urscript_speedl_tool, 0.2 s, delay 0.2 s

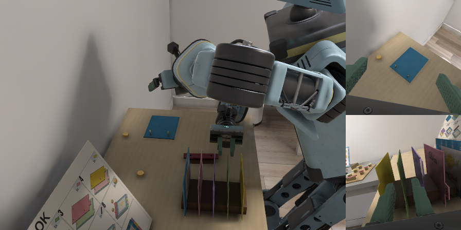R 159 645 835, -14 1 -99, -99 0 14, 26. L -20 452 930, -35 58 73, 92 7 38, 110. Base. Camera 1537, -1 52 86, 100 2 0

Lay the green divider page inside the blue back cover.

speedl(in_tool([0.000, -0.008, 0.045, 0.00, 0.00, 0.00]), a=5) # right
rq_move(194) # right
speedl(in_tool([0.000, 0.000, 0.000, 0.00, 0.00, 0.00]), a=5) # left
rq_move(0) # left
set_base([0.000, 0.000, 0.00])
